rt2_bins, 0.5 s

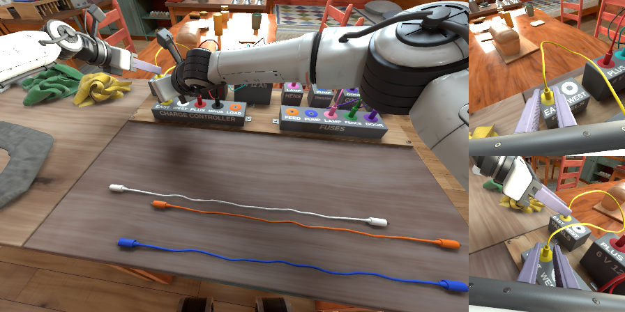R 659 210 87, 63 57 -53, 67 -74 0, 25. L 791 282 102, 74 -39 -55, -46 -89 0, 25. Base. Head 0 49. Camera 148 0 377, 66 0 -75, 0 -100 0

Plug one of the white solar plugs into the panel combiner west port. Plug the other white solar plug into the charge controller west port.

0 98 97 196 112 138 133 205 96 138 182 145 137 116 205 128 128 128 128 128
